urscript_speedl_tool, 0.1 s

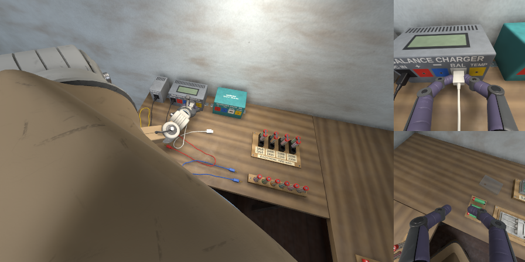R 559 494 -76, 64 77 7, 11 0 -99, 31, tips 0 -24 146, 0 24 146. L -30 638 550, 19 54 82, 97 1 -24, 14, tips 0 14 144, 0 -16 145. Base. Head 49 59. Camera 1512, 0 86 52, 100 0 0

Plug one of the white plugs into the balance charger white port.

speedl(in_tool([0.000, 0.000, 0.000, 0.00, 0.00, 0.00]), a=5) # right
rq_move(192) # right
set_thumb([0.000, 0.000, 0.000]) # right
set_index([0.000, 0.000, 0.000]) # right
speedl(in_tool([0.000, 0.000, 0.000, 0.00, 0.00, 0.00]), a=5) # left
rq_move(255) # left
set_thumb([0.000, 0.000, 0.000]) # left
set_index([0.000, 0.000, 0.000]) # left
set_base([0.000, 0.000, 0.00])
set_head([0.00, 0.00])
